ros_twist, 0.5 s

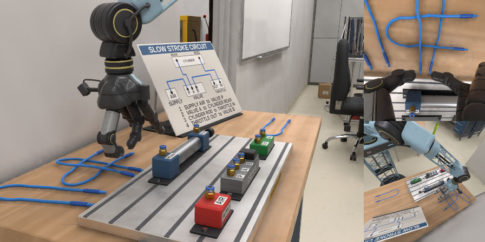R 838 316 55, -2 -5 -100, -22 -97 5, 32, tips 0 -31 157, 30 125 157, 0 25 160, -30 125 157. Base. Camera 604 1073 319, 14 -96 -24, -99 -14 0

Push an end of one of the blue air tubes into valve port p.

twist: {linear: {x: 0.001, y: 0.001, z: -0.032}, angular: {x: 0.00, y: 0.01, z: 0.00}}
gripper: {position: 0.029}
thumb: {thumb_x: 0.000, thumb_y: 0.003, thumb_z: 0.001}
index: {index_x: 0.000, index_y: 0.000, index_z: 0.000}
middle: {middle_x: 0.000, middle_y: 0.000, middle_z: 0.000}
ring: {ring_x: 0.000, ring_y: 0.000, ring_z: 0.000}
cmd_vel: {linear: {x: 0.000, y: 0.000}, angular: {z: 0.000}}
